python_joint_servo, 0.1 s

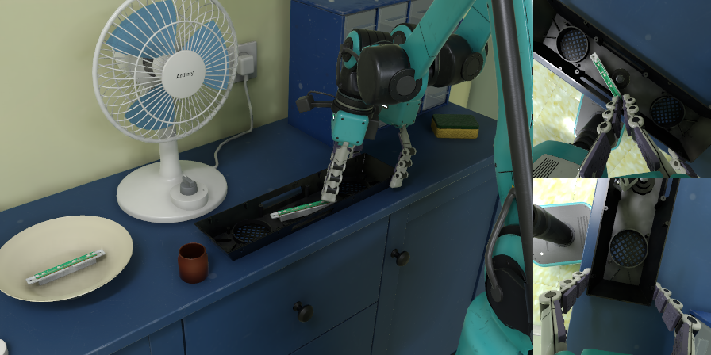R joints 26 28 157 14 92 -97, 407 -290 23, 8 23 -97, 95 -32 0, 100. L joints -44 33 141 -11 89 73, 425 -139 52, 13 13 -98, 48 -88 -5, 5. Torso joints 114. Camera 37 644 599, 48 -71 -52, -83 -56 0
right.servo_j([0.446, 0.485, 2.741, 0.246, 1.597, -1.688])
right.gripper.move(0.100)
left.servo_j([-0.770, 0.576, 2.454, -0.184, 1.562, 1.269])
left.gripper.move(0.005)
torso.move(0.114)

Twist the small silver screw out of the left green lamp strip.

right.servo_j([0.446, 0.484, 2.741, 0.245, 1.596, -1.684])
right.gripper.move(0.096)
left.servo_j([-0.771, 0.576, 2.453, -0.184, 1.561, 1.278])
left.gripper.move(0.000)
